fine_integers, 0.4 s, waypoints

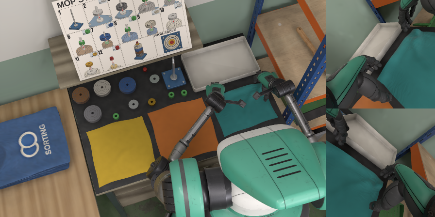R 516 -194 52, 0 -1 -100, 98 20 0, 80, tips 15 -1 124, 21 94 125, 4 95 125, -13 95 122, -28 96 107. L 491 -4 50, -1 -1 -100, -97 24 0, 80, tips 15 1 125, 21 -94 126, 4 -94 126, -13 -95 122, -28 -96 107. Base. Camera -261 254 1709, 41 -1 -91, -12 -99 -4
51589,-19383,5155,19779,24326,-50,7981,1520,-50,12433,2091,9392,12526,395,9469,12546,-1282,9504,12182,-2765,9554,10680,49094,-424,5026,19282,-24682,28,7997,1527,78,12455,2115,-9432,12558,399,-9407,12551,-1252,-9486,12173,-2794,-9594,10665,0,0,0

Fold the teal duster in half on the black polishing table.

51421,-19401,6337,19776,24327,-48,8009,1526,-60,12432,2086,9489,12495,401,9490,12546,-1278,9524,12180,-2713,9493,10670,48673,-394,6213,19279,-24682,31,8024,1521,144,12440,2110,-9452,12555,404,-9428,12551,-1276,-9438,12171,-2819,-9534,10651,-14,1,-1
